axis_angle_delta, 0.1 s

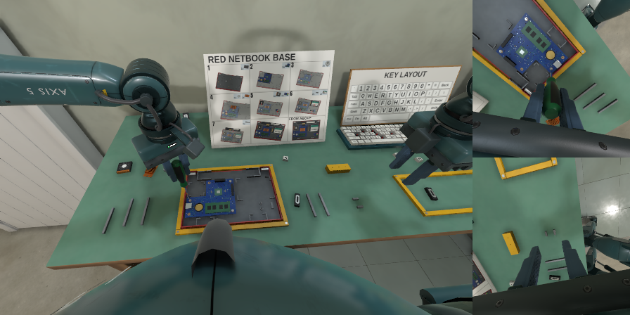R 325 -393 975, 0 0 -100, -100 0 0, 34. L 380 102 956, 0 0 -100, -53 85 0, 22. Base. Head -5 48. Camera 108 -7 1298, 67 -6 -74, -9 -100 0

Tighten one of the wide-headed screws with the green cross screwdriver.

right position: 0.0 0.0 0.0
left position: -0.1 0.0 0.0; rotation: -0.02 0.00 1.00 30.0; gripper: 0.0
base: 0.0 0.0 0.0
